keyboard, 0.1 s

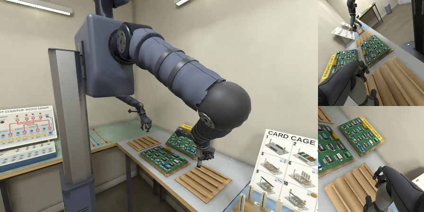R 204 403 635, 0 100 0, 52 0 85, 32, tips 15 15 109, 16 80 109, 6 44 74, -10 40 66, -22 39 60. L -116 413 1109, 1 100 0, -62 1 78, 32, tips 16 -15 108, 16 -79 109, 6 -44 74, -10 -40 66, -21 -39 59. Base. Camera 506, 0 18 98, 100 0 0

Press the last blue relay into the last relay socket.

esc
